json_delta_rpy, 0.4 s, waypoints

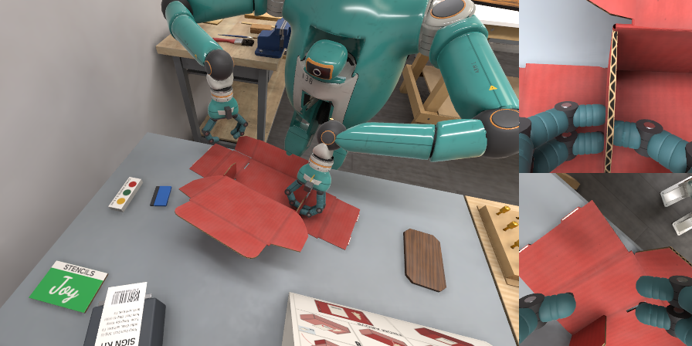R 410 -182 77, 9 5 -100, -89 46 -6, 45, tips 0 -31 129, 12 31 130, -12 30 131. L 468 132 10, 44 2 -90, 4 -100 0, 0, tips 0 9 127, 12 -6 131, -12 -6 130. Base. Camera 830 215 607, -54 -34 -78, -56 83 2

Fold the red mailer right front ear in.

{"right": {"position": {"x": -26.7, "y": -19.7, "z": -33.8}, "rotation": {"roll": -2.5, "pitch": 4.0, "yaw": 25.1}, "thumb": {"thumb_x": 0.0, "thumb_y": 0.1, "thumb_z": 0.0}, "index": {"index_x": 0.0, "index_y": -0.3, "index_z": 0.0}, "middle": {"middle_x": 0.0, "middle_y": -0.4, "middle_z": 0.0}}, "left": {"position": {"x": -2.0, "y": 1.6, "z": -11.8}, "rotation": {"roll": 0.2, "pitch": 0.6, "yaw": 0.2}, "thumb": {"thumb_x": 0.0, "thumb_y": -11.9, "thumb_z": -5.8}, "index": {"index_x": 0.0, "index_y": 11.9, "index_z": -7.2}, "middle": {"middle_x": 0.0, "middle_y": 12.8, "middle_z": -6.1}}, "base": {"forward": 0.1, "left": -0.1, "turn_left": 0.0}}
